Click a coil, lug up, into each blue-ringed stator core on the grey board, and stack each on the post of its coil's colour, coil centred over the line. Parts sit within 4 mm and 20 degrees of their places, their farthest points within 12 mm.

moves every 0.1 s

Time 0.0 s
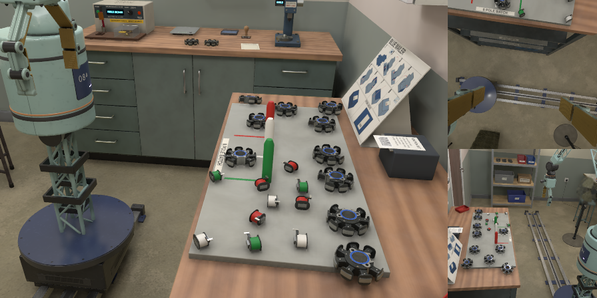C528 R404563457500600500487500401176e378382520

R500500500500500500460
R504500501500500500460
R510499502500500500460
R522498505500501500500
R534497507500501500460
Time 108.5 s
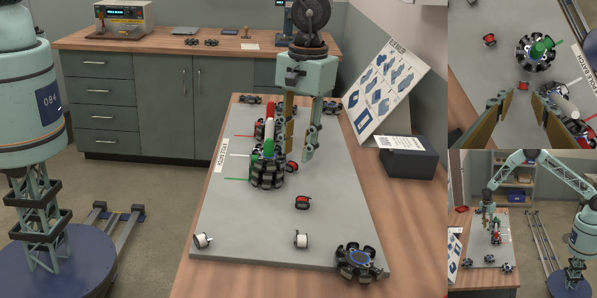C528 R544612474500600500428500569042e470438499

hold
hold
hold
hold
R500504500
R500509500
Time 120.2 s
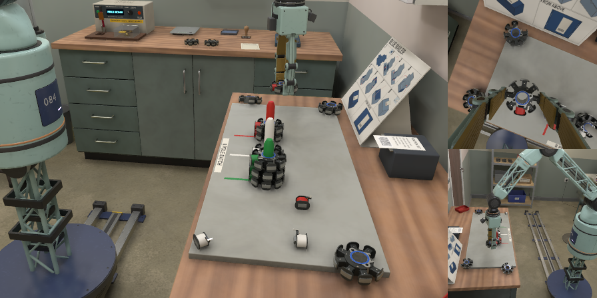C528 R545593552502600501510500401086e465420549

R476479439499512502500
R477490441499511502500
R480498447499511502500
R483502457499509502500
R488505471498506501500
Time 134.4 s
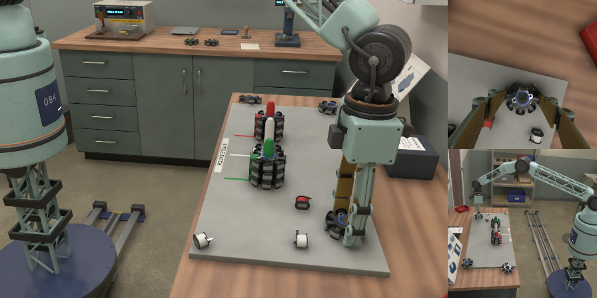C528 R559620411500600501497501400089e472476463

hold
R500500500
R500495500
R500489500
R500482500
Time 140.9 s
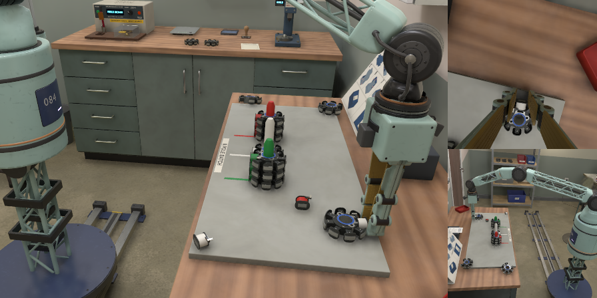C528 R573619412500600500498500400030e477491465

R500499500500500499509
hold
hold
R500499500
R500494500
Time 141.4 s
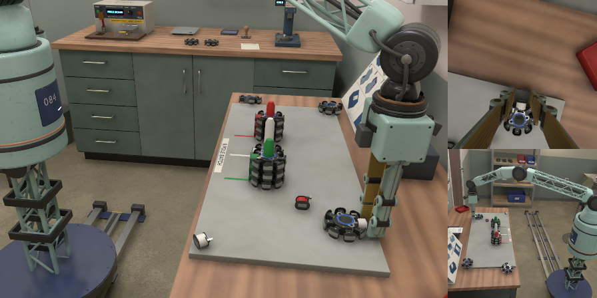C528 R573619412501600500498500400040e476490465

R500488500500501501500
R500484500
R500486500500500501460
R495491500
R491498500
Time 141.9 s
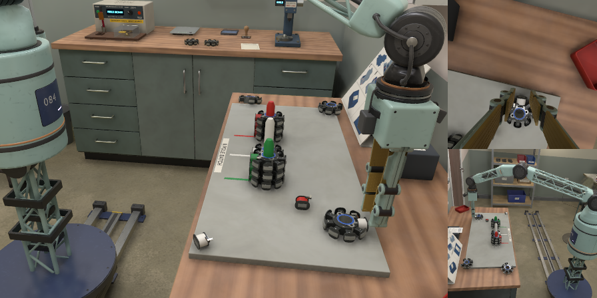C528 R572612412500600500498500400035e476486466

R488502500
R489502500
R493504501
R497507500
R497510499
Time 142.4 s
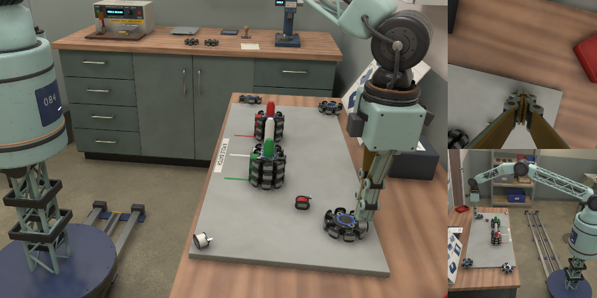C528 R568614412500600500498500400000e474481465

R496512499
R494516499
R493521499
R493522499
R494520499
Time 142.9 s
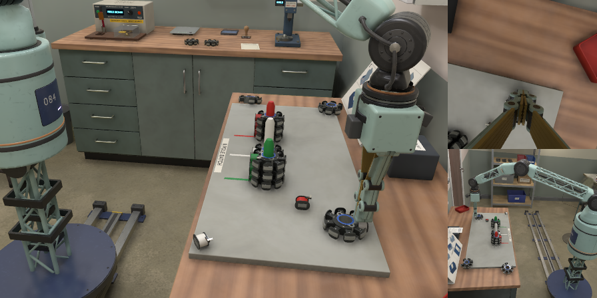C528 R567615412501600500498500400000e474481465

R497509500
R500498501
R499493500
R498489500500501500540
R496492500500504500540
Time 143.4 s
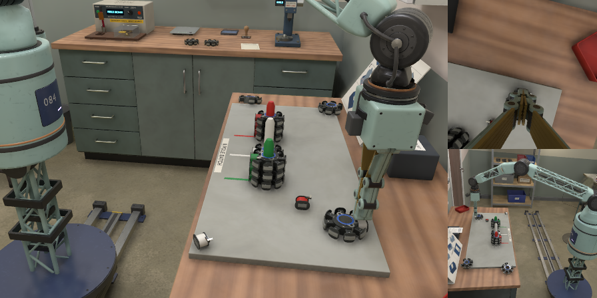C528 R567612412500600500497500400000e473479465

R496496500500508500540
R495499500500515500540
R493498500500522500540
R489498500500530500540
R488499500500535500540
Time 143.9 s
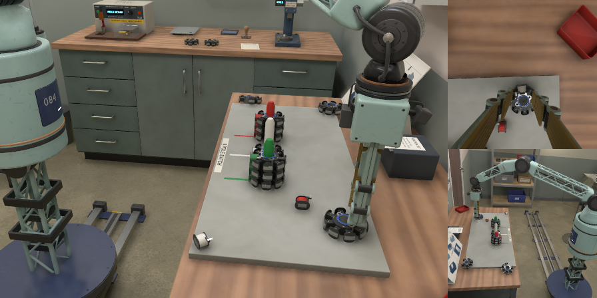C528 R563611412500600500464500407058e472473465

R489501500500532500540
R491503500500526501527
R493502500501518501500
R496501501501511500500
R498500500500505500500
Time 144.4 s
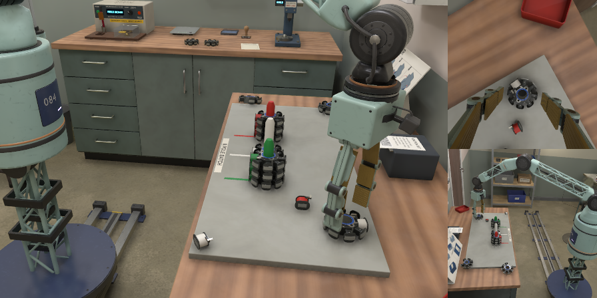C528 R559612412500600500428501430099e470469464

hold
hold
hold
R500504501
R500509501
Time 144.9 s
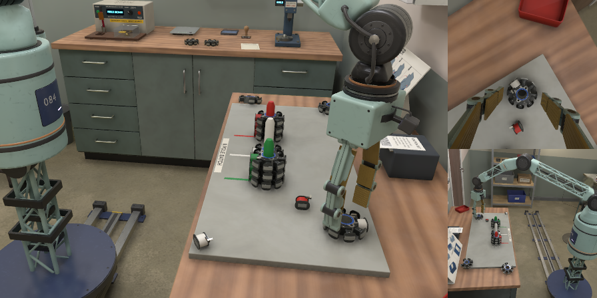C528 R559612412500600500427500431099e470470465

R500516500
R501518500
R500515500
R500509500500500500460
R500503500500500500460
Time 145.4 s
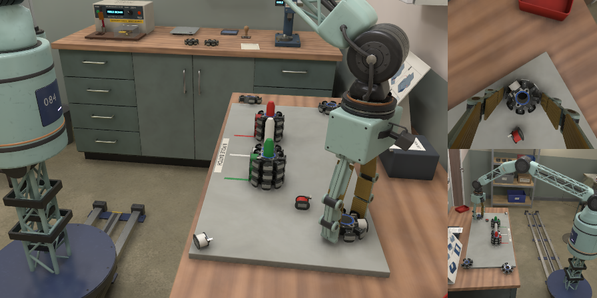C528 R559619412500600500428500431099e471475464

R500500500500500500460
R500500500500500500460
R500499500500500499490
R500500500500500500490
R500498500500500500490
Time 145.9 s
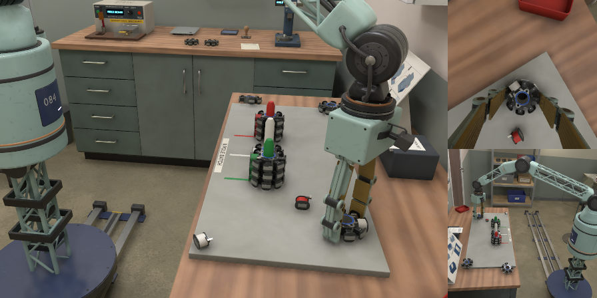C528 R559620412500600500427500431086e471475464

R500493501500499500500
R498483503500496500500
R496469510500489500500
R492458519500480500500
R488449529500468501500
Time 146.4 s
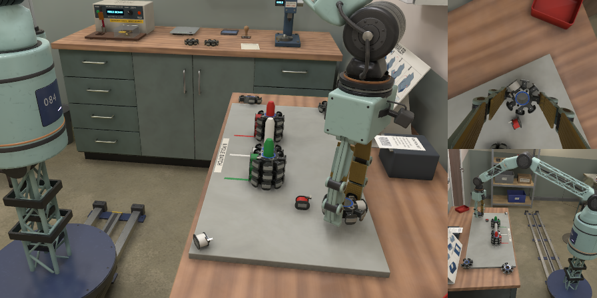C528 R557608416501600500440500420086e469462467

R485448535500460501500
R484456539501457502500
R484465539501456503500
R484479538501456503500
R484490539501456503500
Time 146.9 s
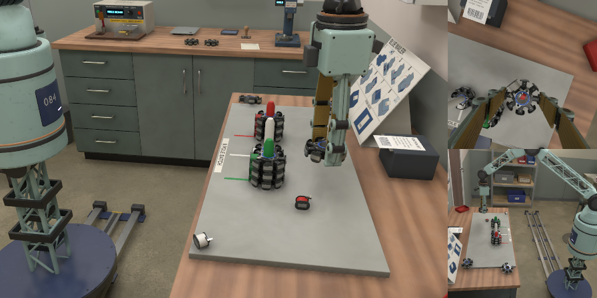C528 R549588436501600499515499401086e461436481

R484496539501457502500
R485499538501457501500
R484499539501456502500
R483499539501455502500
R483500540501455501500
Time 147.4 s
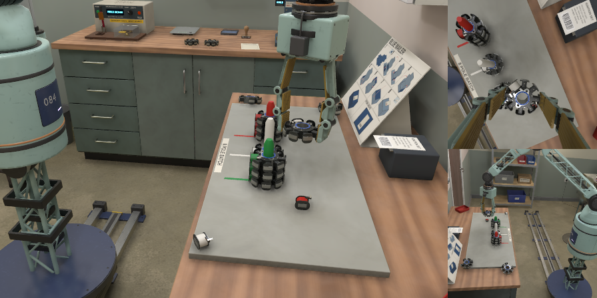C528 R540587457501600499583499444086e458424492

R483500540501455501500
R483500540501454502500
R484499540501454502500
R484499539501456501500
R485501536501460501500
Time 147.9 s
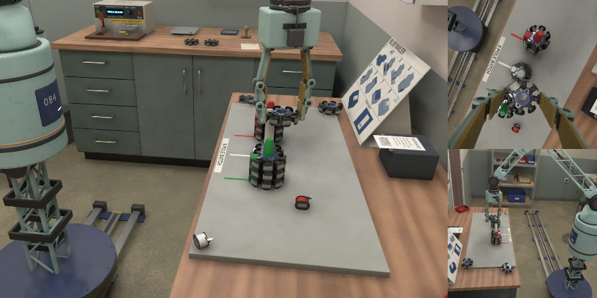C528 R532587478501600499597499525086e455415504

R487502530501466501500
R492505521501476502500
R495505513502485501500
R498503505
R499500500501498500500
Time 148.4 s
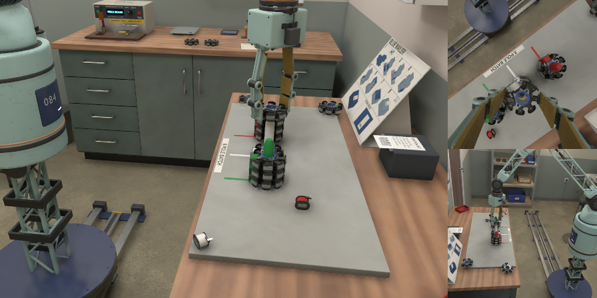C528 R528589489500600500579500561086e455413510

hold
hold
R500505500
R500512501
R500522500500499500500
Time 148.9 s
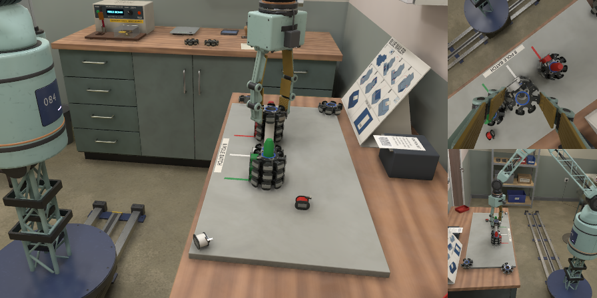C528 R528591489500600500579500561086e456415509

R500530500
R501536500
R500537500
R500532500
R500524500
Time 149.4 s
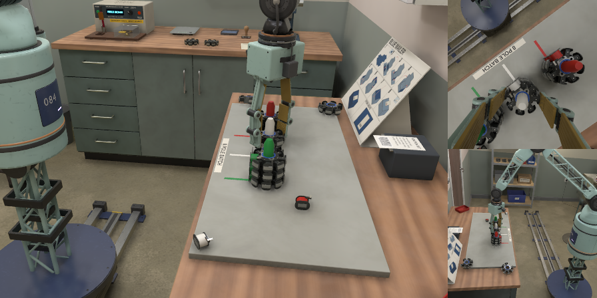C528 R528609489500600500578500562086e465426506

R500514500
R500508500500500500510
R499503500500500500509
hold
R500500500
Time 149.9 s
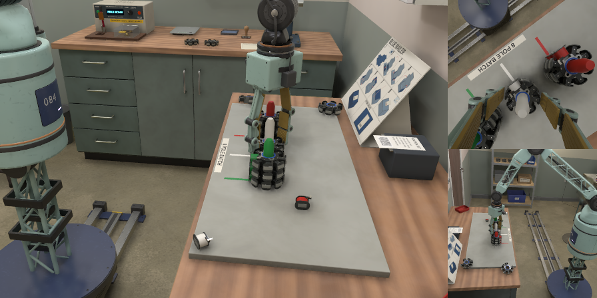C528 R528614489500600500578500562095e467429506

R500499500500500500504
R500494500
R500486500
R500472500
R500462501
